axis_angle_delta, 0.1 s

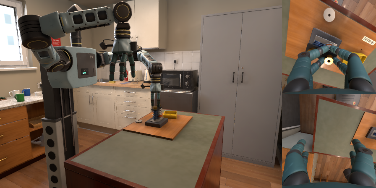R 481 -338 1200, 0 0 -100, 0 100 0, 112, tips 19 -66 131, 19 66 131, -19 66 131, -19 -66 131. L 517 100 990, 0 0 -100, -20 98 0, 1, tips 19 9 128, 19 -8 127, -19 -17 131, -19 17 131. Base. Camera 737 -995 1253, -27 95 -18, 96 27 -1

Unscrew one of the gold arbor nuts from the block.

right position: 0.0 0.0 0.0
left position: 0.0 -0.3 0.0; rotation: 0.01 0.03 1.00 7.9; gripper: 0.0; thumb: 0.0 -1.6 -0.9; index: 0.0 2.4 -1.6; middle: 0.0 3.5 -2.1; ring: 0.0 -3.6 -2.2
base: 0.0 0.0 0.0
